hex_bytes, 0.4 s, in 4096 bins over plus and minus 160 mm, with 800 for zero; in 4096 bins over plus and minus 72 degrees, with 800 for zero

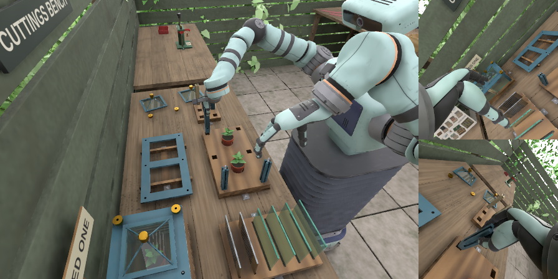R -14 536 729, -2 100 1, -22 -1 98, 15, tips 13 26 104, 20 54 105, 5 54 105. L 144 312 303, 0 100 0, 98 0 20, 81, tips 13 10 103, 18 -89 104, 3 -90 105. Base. Camera 690, -1 69 72, 100 1 0

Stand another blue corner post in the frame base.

7F67FD8E17FA808800FDE800800800800800800800800800800800800800800800000800800800800800800800800800800800800
